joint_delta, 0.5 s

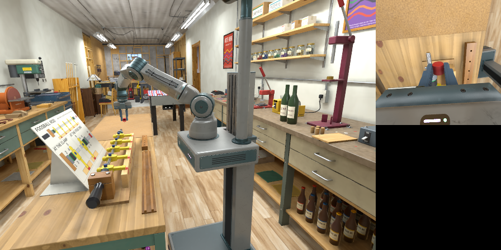R joints 26 58 -49 71 43 70 18, 455 -490 147, 0 1 -100, -100 8 0, 24. Torso joints 591. Base. Camera 408 988 457, -25 -93 -25, -96 27 -3

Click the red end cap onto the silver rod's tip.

R578605533326514528546477
